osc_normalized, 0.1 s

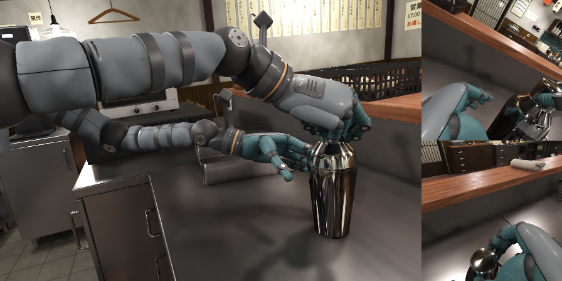R 717 -2 193, 34 52 -79, 86 -51 3, 35, tips 21 20 124, 24 72 126, 6 69 125, -10 43 56, -22 42 51. L 689 52 112, 50 -77 -40, -84 -55 0, 91, tips 15 4 125, 21 -100 126, 4 -105 126, -13 -102 121, -28 -101 104. Camera 533 -424 316, -4 96 -26, 99 0 -12

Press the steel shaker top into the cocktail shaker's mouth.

[0.003, -0.001, 0.014, 0.000, 0.000, 0.000, 0.26, 0.000, -0.030, 0.003, -0.001, 0.017, 0.004, 0.002, 0.019, 0.003, 0.000, 0.000, 0.000, 0.000, 0.000, 0.000, 0.048, -0.063, -0.025, 0.000, 0.000, 0.000, -0.97, 0.000, 0.000, 0.000, 0.000, 0.006, -0.001, 0.000, 0.006, -0.002, 0.000, 0.000, 0.000, 0.000, 0.000, 0.000]
